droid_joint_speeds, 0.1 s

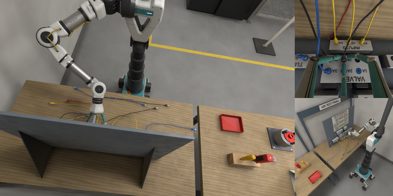R joints 76 48 -120 106 -2 -53 49, 694 -185 929, 81 3 -59, 26 88 41, 28, tips 0 -19 199, 17 10 199, -19 11 200. Torso joints 455. Base. Camera 911 23 1964, -45 7 -89, -10 99 13

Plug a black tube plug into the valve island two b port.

[-0.46, -0.08, 0.11, -0.23, -0.96, -0.42, 0.53, 0.85, 0.000, 0.000, 0.000, 0.000, 0.000, 0.000, 0.024, -0.013, -0.010, 0.000, 0.000, 0.000, 0.00]
